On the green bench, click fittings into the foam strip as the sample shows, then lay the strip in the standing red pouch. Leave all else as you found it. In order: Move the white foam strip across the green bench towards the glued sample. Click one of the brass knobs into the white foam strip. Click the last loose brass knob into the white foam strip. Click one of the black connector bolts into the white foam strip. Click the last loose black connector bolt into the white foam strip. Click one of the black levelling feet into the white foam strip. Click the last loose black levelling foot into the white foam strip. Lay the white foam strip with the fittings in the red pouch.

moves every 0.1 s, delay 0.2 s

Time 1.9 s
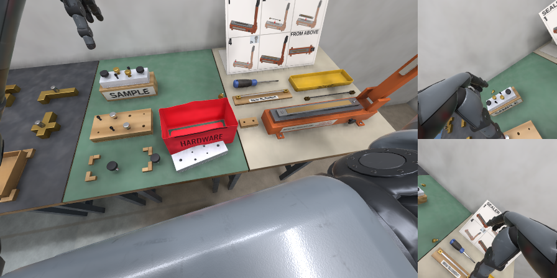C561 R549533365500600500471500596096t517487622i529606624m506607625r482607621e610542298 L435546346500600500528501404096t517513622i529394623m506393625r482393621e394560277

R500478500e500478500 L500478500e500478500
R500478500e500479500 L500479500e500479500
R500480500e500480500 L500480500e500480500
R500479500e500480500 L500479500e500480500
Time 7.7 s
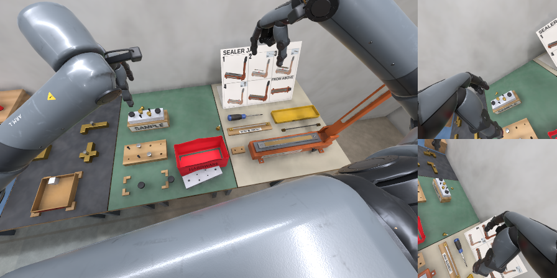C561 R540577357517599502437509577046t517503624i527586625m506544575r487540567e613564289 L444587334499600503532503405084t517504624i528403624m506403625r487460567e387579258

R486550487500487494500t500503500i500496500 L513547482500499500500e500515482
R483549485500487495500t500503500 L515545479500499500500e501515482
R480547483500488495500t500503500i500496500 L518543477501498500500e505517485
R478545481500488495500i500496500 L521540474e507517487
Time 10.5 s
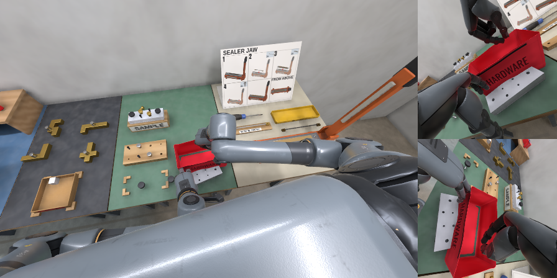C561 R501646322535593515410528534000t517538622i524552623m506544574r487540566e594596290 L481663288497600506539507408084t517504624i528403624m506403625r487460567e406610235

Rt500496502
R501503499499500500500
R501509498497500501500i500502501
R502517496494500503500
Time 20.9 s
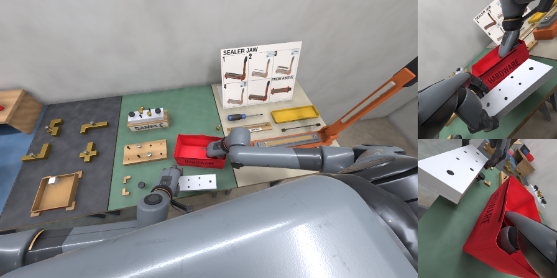C561 R508675320516599504403515517000t517537624i524557625m506544575r487540567e602593284 L470655289500600507499507400050t516488624i526421624m506422624r487458557e385589235

R497496499 L494495501500504500500
R492490499 L488490502500507500500
R488483500i500499500 L481484503500511500500
R489476500 L475481504500514500500
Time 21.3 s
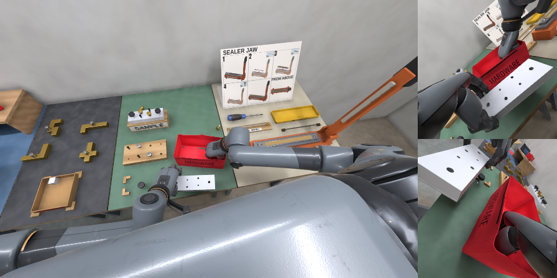C561 R506673320517599504403516517000t517537624i524557625m506544575r487540567e601593285 L467653289501600507493507401050t516488624i526421624m506422624r487458557e381584233

R494468500 L472478506499516500500
R498460500 L472478513499517500500e485444491
R499454500 L475480524500518500500
R504456509500502501500 L481485536500517500500
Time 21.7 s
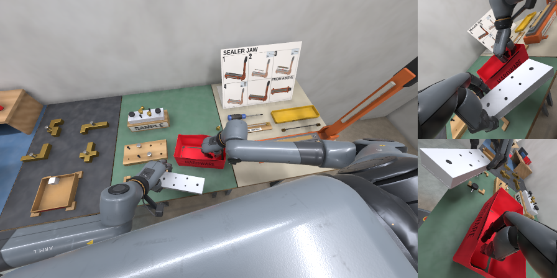C561 R503659320517598504403516517000t517537624i524556625m506544575r487540567e602590288 L456644292502600506469507405050t516488624i526421624m506422624r487458557e373562229

R513465523500506505500 L487492547500514499500
R521476536500508510500 L492498553500512499500
R526484543501509512500 L495499554500511500500e507490542
R529488545502509513500 L496499553500510500500e510486544
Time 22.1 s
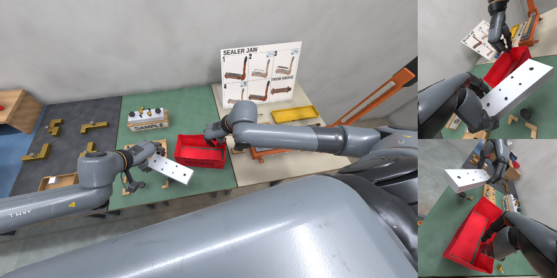C561 R508643329509600504403508524000t517537624i524556625m506544575r487540567e609578289 L449640311504600506448507415050t516488624i526421624m506422624r487458557e373552238

R529489544502509513500 L496499553501510500500e514482546
R526490541502509512500 L496499553501511500500e520477549
R522492537502508511500 L495500553500511500500
R517494529502506508500 L495499549500509500500
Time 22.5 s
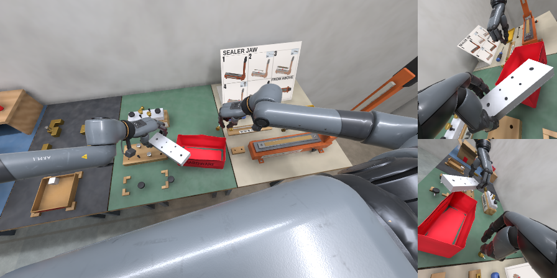C561 R519639348491599506408489538000t517537624i524556625m506544575r487540567e614568286 L447640335505600505434507425050t516488624i526421624m506422624r487458557e379545259

R513496520502504506500 L496498544501508501500
R508497511501503503500 L497498533501506501500
L498498522500504500500
R499499499500500500500 L498498512500503500500
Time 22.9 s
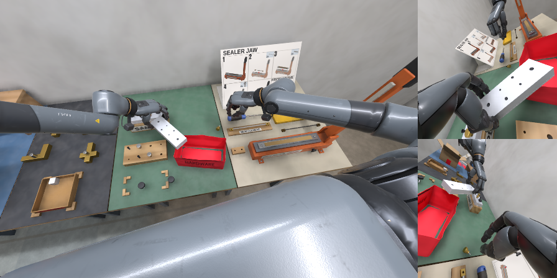C561 R525637358482598509412480544000t517537624i524556625m506544575r487540567e615564285 L446640354505600505425507434050t516488624i526421624m506422624r487458557e395534278

hold
hold
L500501500
hold
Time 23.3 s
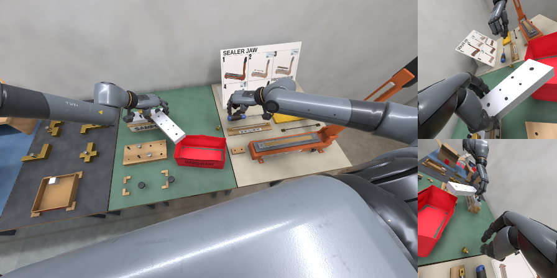C561 R525637358482598509412480544000t517537624i524556625m506544575r487540567e615565286 L445640357505600505423507436050t516488624i526421624m506422624r487458557e399532282

hold
B503500495
B511500481
R501500501 L500500501 B521499462
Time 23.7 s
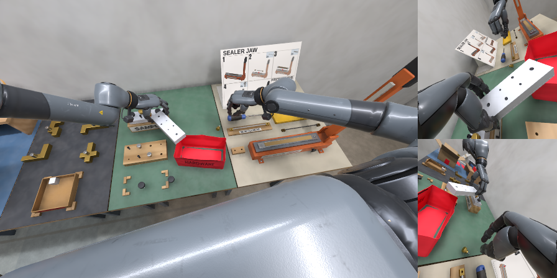C560 R525637358482598509412480544000t517537624i524556625m506544575r487540567e615565286 L445640357505600505424507436050t516488624i526421624m506422624r487458557e399533282

R502502503 B529499447
L503502505 B532498444
B529499450
Lt504468493i499517497r500499499 B521499464
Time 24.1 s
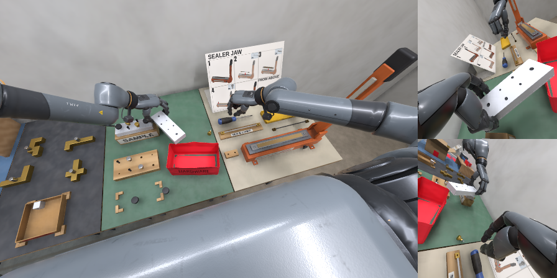C561 R525637358482598509412480544000t517537624i524556625m506544575r487540567e615564285 L446640357505600505424507436050t516488624i526421624m506422624r487458557e399532277

B510500484
R498496494 L497497493
hold
hold
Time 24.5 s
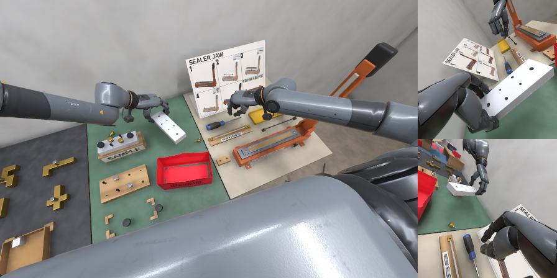C561 R525637358482598509412480544000t517537624i524556625m506544575r487540567e615564285 L445640357504600505424506436050t516488624i526421624m506422624r486457556e399532281

hold
hold
hold
hold
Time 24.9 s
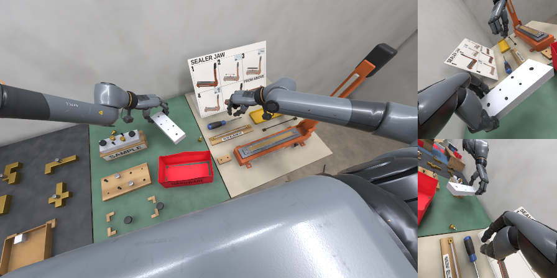C561 R525637358482598509412480544000t517537624i524556625m506544575r487540567e615564285 L445640357505600505424507436050t516488624i526421624m506423624r486457556e399532281

hold
hold
L500507501
L500516501
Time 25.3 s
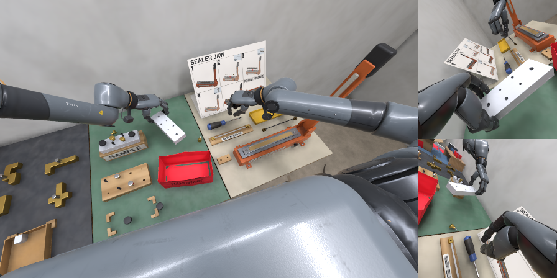C560 R525637358482598509412480544000t517537624i524556625m506544575r487540567e615564286 L445640357505600505424507436050t516488624i526421624m506423624r486457556e399533282

L500526500
L500535500
L499542500500501499500
L499545500
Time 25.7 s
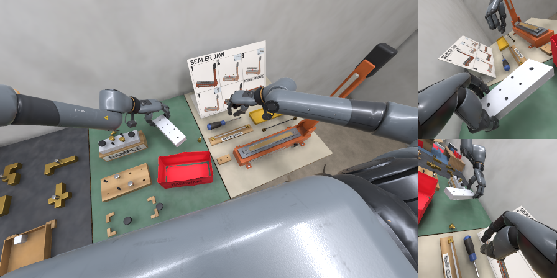C561 R525637358482598509412480544000t517537624i524556625m506544575r487540567e615564286 L445651357505600505424507436050t516488624i526421624m506423624r486457556e399542283

L500540500
L500530500
L500520500
L500514499
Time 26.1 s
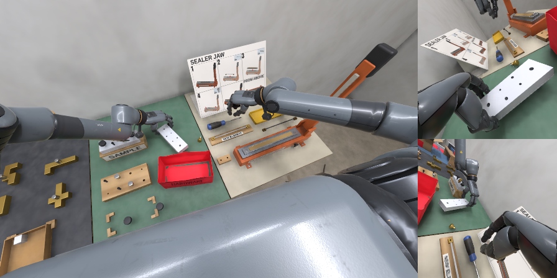C561 R525637358482598509412480544000t517537624i524556625m506544575r487540567e615564285 L445668357506600504423507437050t516488624i526421624m506423624r486457556e403558284

L500510500
L500508500
L500504500
L500501500
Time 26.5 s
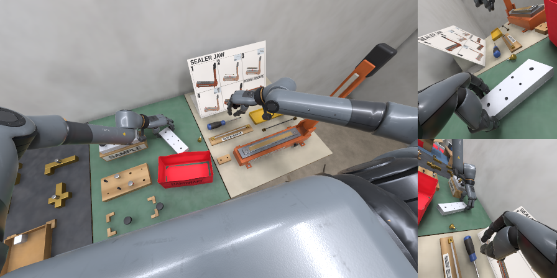C561 R525637358482598509412480544000t517537624i524556625m506544575r487540567e615564286 L445673358506600505423507437050t516488624i526421624m506423624r486457556e404562285

hold
hold
L500502500
L500503500
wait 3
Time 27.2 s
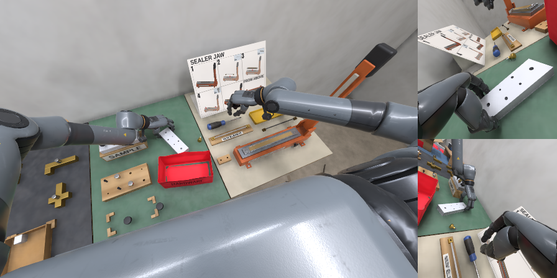C561 R525637358482598509412480544000t517537624i524556625m506544575r487540567e615564286 L445674358505600505423507436050t516488624i526421624m506423624r486457556e404563285

Lt501483498i499508499m500509498
Lt500499500i500500501m500501500
Lt500501500i500499500m500499500
Lt500501500i500499500m500498500
Lt500501500i500498500m500498500
Lt500502500i500498500m500498500
Lt500507500i501492500m500492500r500502504
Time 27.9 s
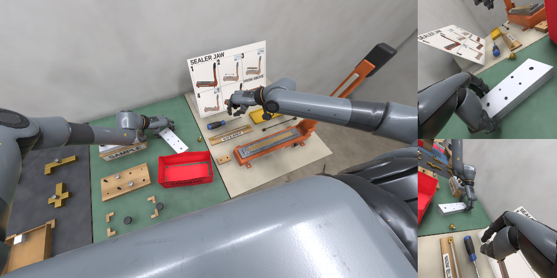C561 R525637358482598509412480544000t517537624i524556625m506544575r487540567e615564286 L445674358505600505423507436055t516491623i527419625m506420625r486457556e404563285

Lt501510500i501488500m500488500r500503506
L500500500t501507500i501491500m500490500r500502507
Lr500500506
Lr500500504
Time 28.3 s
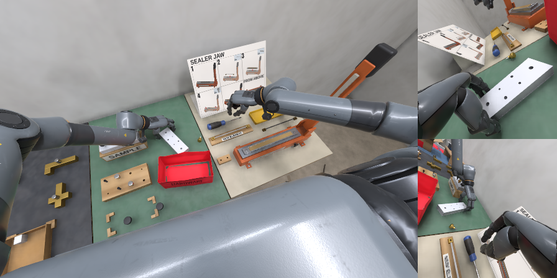C561 R525637358482598509412480544000t517537624i524556625m506544575r487540567e615564286 L445674358506600505423507436073t517499624i528409625m506410625r487460561e404563285

Lt500499500
Lr500500501
Lr500500501
L500497500
L500491500
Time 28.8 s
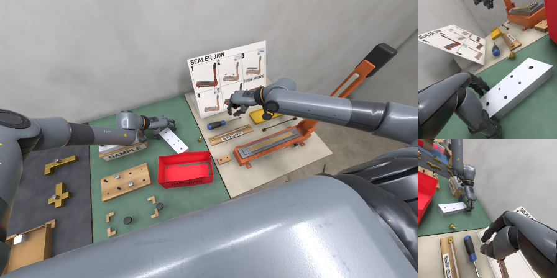C561 R525637358482598509412480544000t517537624i524556625m506544575r487540567e615564286 L445675358506600505423507436076t517500624i528407625m506407625r487460566e404563285

L500484500
L500478500
L500479500
L499484499
